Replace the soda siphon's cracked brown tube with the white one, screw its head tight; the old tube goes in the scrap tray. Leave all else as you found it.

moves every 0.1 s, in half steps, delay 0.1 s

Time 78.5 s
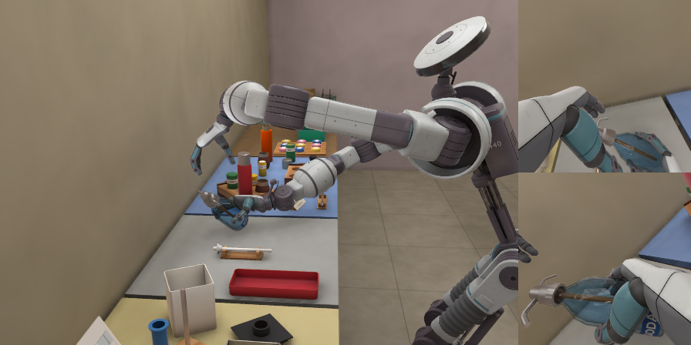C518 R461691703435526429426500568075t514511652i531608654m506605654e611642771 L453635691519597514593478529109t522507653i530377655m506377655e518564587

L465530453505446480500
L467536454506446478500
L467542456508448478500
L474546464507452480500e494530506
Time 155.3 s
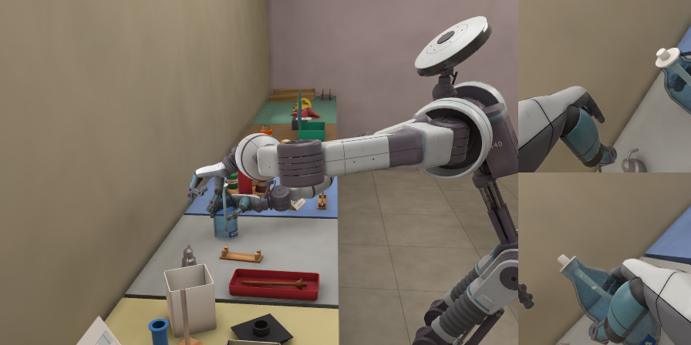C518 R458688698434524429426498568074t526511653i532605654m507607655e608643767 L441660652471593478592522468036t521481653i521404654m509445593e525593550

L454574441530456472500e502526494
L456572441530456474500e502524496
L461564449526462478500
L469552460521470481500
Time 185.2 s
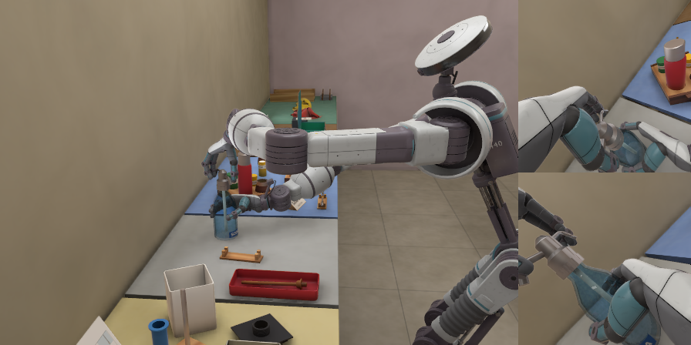C518 R458688697434524429427498568074t526511653i532605654m507607655e608643766 L460647698500600499581500442079t521491653i529391654m506393654e517590573

L496504502500542498500t500492500i500506500m500503500
L496504504500558498500t500481499i500512500m500507499e500506494
L496504504500564498500t501476498i500517500m500509499
L494504504500566498500t501485499i501513500m500505500
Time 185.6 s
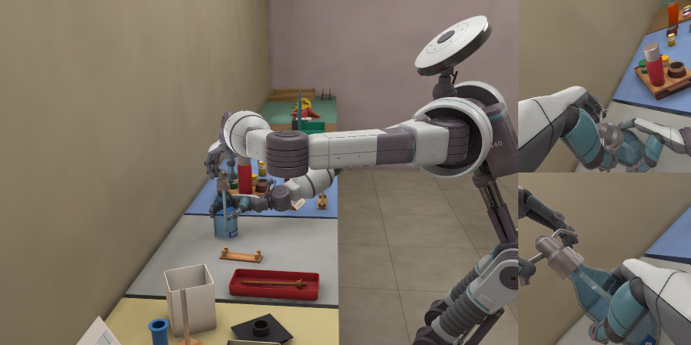C518 R458688697434524429427498568074t526511653i532605654m507607655e608643767 L460647698500600499559499419061t522480653i529398654m506398654e517591572

L494504504500566498500t500493499i501509499m500507500
L494504504502566498500t499498500m500507500
L496504504502566500500t498500500i500503500e491522537
L496504504500564500500t498501500
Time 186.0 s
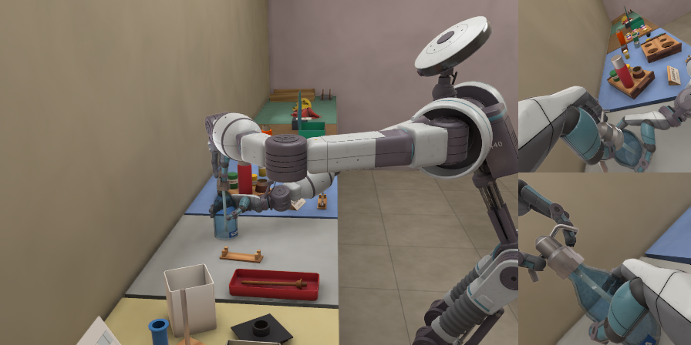C518 R458688697434524429427498568074t526511653i532605654m507607655e608643767 L459647699500600500518500402044t523472652i529407654m506407654e516597576

L496502504500556500500m500502500
L496504502500548498500t498501500m500501501
L496504502500542498500
L496504502498540498500
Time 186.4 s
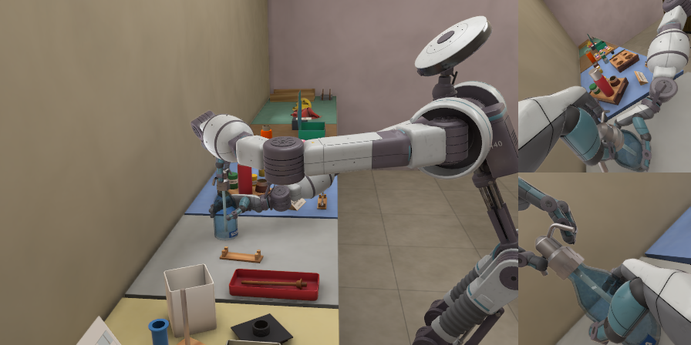C518 R458688697434524429427498568074t526511653i532605654m507607655e608643766 L459647699500600500481500402045t523473653i529407654m506409654e515600585

L496504504498540500500t499501500e494498550
L496504504498540500500
L496504502498540500500i501501500
L496504502498540498500
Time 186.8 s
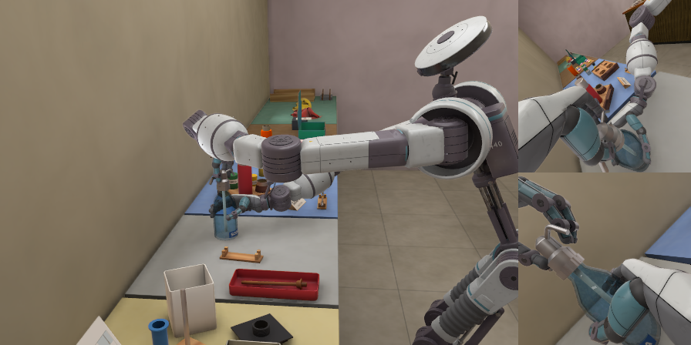C518 R458688697434524429427498568074t526511653i532605654m507607655e608643766 L460647700500600500455500411045t524474653i529408654m506409655e514600595

L496504504500542498500
L496504504500542500500t498501500
L498504502498540500500
L498502502498540500500e502486562
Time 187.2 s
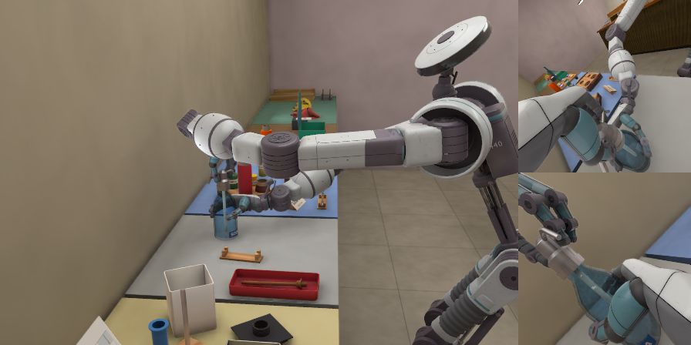C518 R458688697434524429427498568074t526511653i532605654m507607655e608643766 L460647700500600501432500427046t524474653i530408654m506410655e514600606

L496502504498540500500
L496502504498540500500
L498504502498542500500t497513500i500488500m500486500
L498504502498542500500t497500500i500501500m500501500
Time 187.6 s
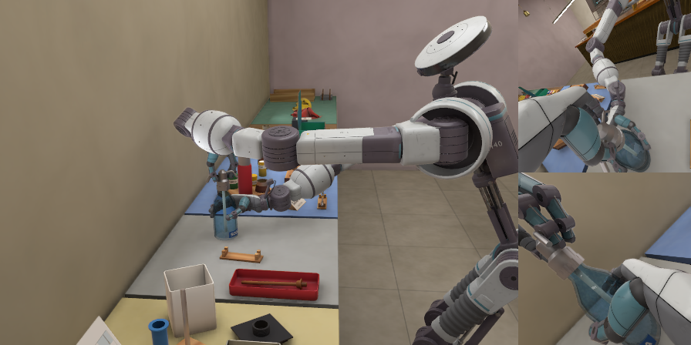C518 R457688698434524429427498568074t526511653i532605654m507607655e608643766 L460647700500600500415500448047t525475653i529407654m506409655e515598618

L498504502498542500500t496511500i501490500m500489500
L498504502498538500500t496495500i501506500m500508500
L498502502498526500500
hold
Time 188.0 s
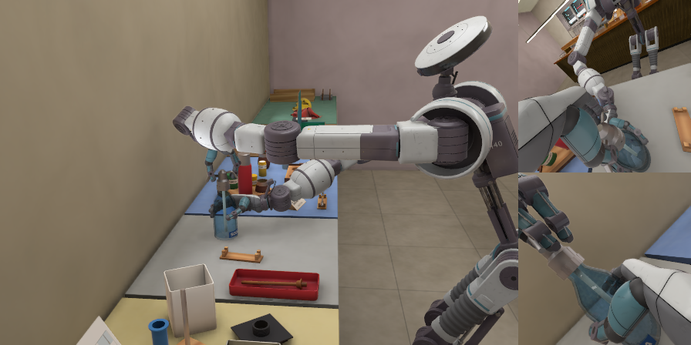C518 R458688698433524430427498569074t526511653i532605654m507607655e607642766 L460647700500600500404500471056t527480653i528402655m506404655e517597629

hold
L496504500
hold
L496504502500510500500
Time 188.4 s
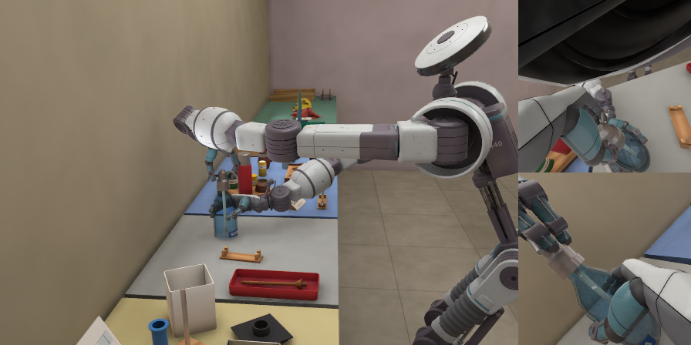C518 R458688698433524430428498569074t526511653i532605654m507607655e607642766 L460647700500600500404500473053t527480654i528403655m506410655e517597629

L496504500500520500500
L498504500500528500500e509486541
L498506502498532498500e514474551
L498506502498534498500e516462553
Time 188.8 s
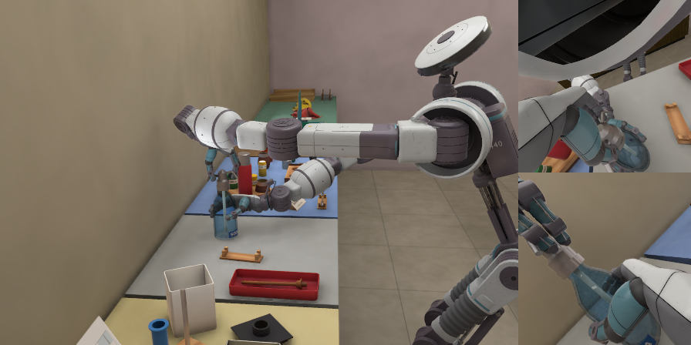C518 R457688698432524430428498569074t526511653i532605654m507607655e607642766 L460647700500600500401500483053t529480654i528403655m506410655e519594635

L498506500500534500500e515460547
R496504502500500500500 L494504502500494500500e499508492
hold
hold
